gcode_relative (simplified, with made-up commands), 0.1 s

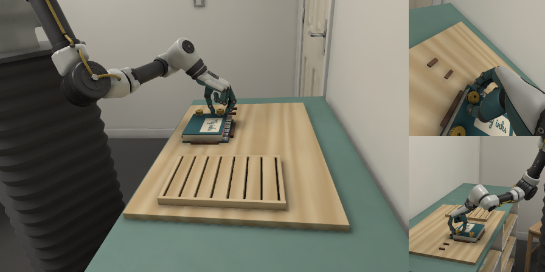R 382 -442 65, -1 0 -100, 55 -84 0, 32, tips 16 23 124, 24 70 125, 6 70 125, -10 41 60, -22 40 54. Base. Camera -333 -1018 404, 67 61 -43, 64 -76 -9

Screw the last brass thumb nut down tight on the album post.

G91 G1 X0.0 Y0.3 Z0.4 A-0.1 B-0.1 C11.9 S32.2
M100 (index) 0.0 -1.0 0.0
M100 (ring) 0.1 -1.4 1.8
M100 (little) 0.7 -0.4 1.8
